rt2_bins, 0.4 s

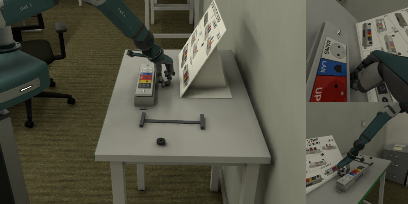R 128 705 866, 14 1 -99, -7 100 0, 11, tips 15 29 124, 16 65 125, 6 44 73. Base. Camera 1036 -334 1536, -60 64 -48, 73 68 -2

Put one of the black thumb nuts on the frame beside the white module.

0 139 129 161 151 125 126 255 128 133 126 128 122 126 128 128 126 128 128 128
